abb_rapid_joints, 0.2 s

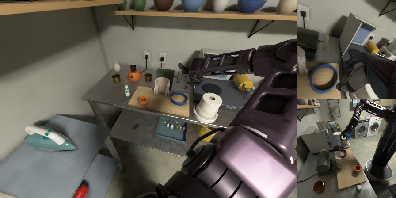R joints 12 115 -37 104 -115 55 -64, 365 -577 188, 25 3 -97, 4 -100 -2, 42, tips 13 12 105, 20 66 106, 5 66 105, -9 34 55, -18 32 50. Torso joints 706. Base. Head -40 43. Camera 113 -57 572, 56 -47 -68, -64 -77 0
MoveAbsJ [11.7,114.7,-37.3,104.2,-114.7,54.6,-64.5], vmax, fine, tool0;
g_MoveTo 41.9;
Set_thumb [12.7,11.9,104.9];
Set_index [19.5,66.4,105.5];
Set_middle [5.1,66.5,105.5];
Set_ring [-8.5,34.1,55.5];
Set_little [-18.1,32.4,50.3];
Set_torso [705.9];
Set_base [0.0,0.0,0.0];
Set_head [-40.1,43.0];

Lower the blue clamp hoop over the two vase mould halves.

MoveAbsJ [11.7,114.7,-37.4,104.1,-114.7,54.5,-64.5], vmax, fine, tool0;
g_MoveTo 41.5;
Set_thumb [13.0,11.7,104.9];
Set_index [19.5,66.3,105.5];
Set_middle [5.1,66.3,105.4];
Set_ring [-8.6,34.2,55.0];
Set_little [-17.9,32.4,50.4];
Set_base [-10.9,0.0,3.9];
